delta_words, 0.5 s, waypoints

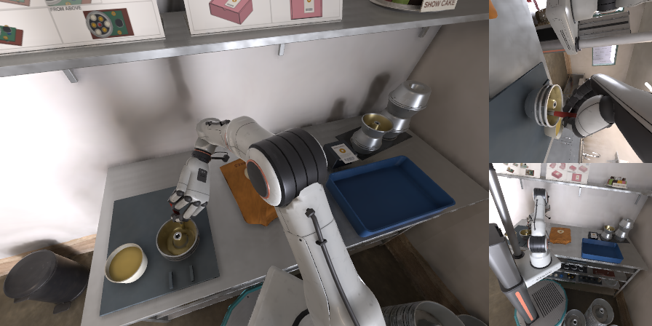R -222 622 303, -66 68 -32, 35 -10 -93, 7, tips 21 50 176, 33 80 178, 9 78 178, -15 61 79, -32 59 72. Base. Head 26 50. Camera 1645, 0 77 64, 100 0 0

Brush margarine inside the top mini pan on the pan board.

R right 50 near 20 tipaway 1 ccw 1 close 7t501517494i499489496m500496498r501499500l501499500 B500500500
